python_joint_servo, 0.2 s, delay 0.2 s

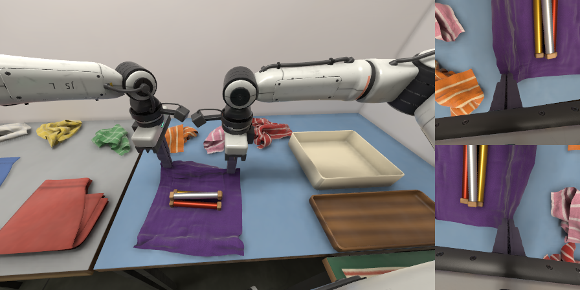R joints 104 37 -100 109 95 -84 -2, 441 -143 51, 7 -2 -100, 95 -29 8, 2. L joints 112 14 -115 83 -68 72 -46, 511 45 55, 7 -3 -100, -95 30 -7, 2. Torso joints 211. Base. Head -15 42. Camera 151 -21 427, 72 -19 -67, -26 -97 0
right.servo_j([1.812, 0.648, -1.752, 1.900, 1.666, -1.471, -0.042])
right.gripper.move(0.002)
left.servo_j([1.960, 0.240, -2.007, 1.444, -1.187, 1.253, -0.800])
left.gripper.move(0.002)
torso.move(0.211)
base.move(0.000, 0.000, 0.000)
head.move(-0.263, 0.732)

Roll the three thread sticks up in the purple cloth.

right.servo_j([1.867, 0.649, -1.730, 2.035, 1.647, -1.502, 0.093])
right.gripper.move(0.003)
left.servo_j([2.060, 0.333, -2.001, 1.669, -1.237, 1.205, -0.668])
left.gripper.move(0.003)
head.move(-0.264, 0.732)
